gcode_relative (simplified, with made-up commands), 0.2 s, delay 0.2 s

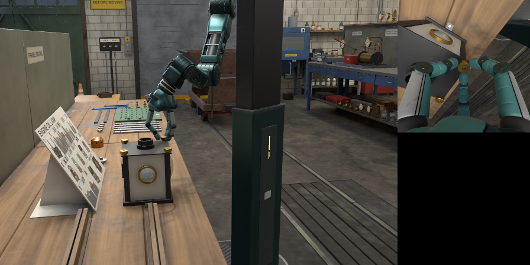R -70 486 188, 0 -1 -100, -59 -81 1, 24, tips 0 -21 151, 18 10 151, -17 10 152. Base. Camera -1084 1362 517, 68 -70 -23, -72 -69 -1

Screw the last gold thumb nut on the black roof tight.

G91 G1 X-0.1 Y1.2 Z0.2 A0.5 B-0.1 C13.2 S24.0
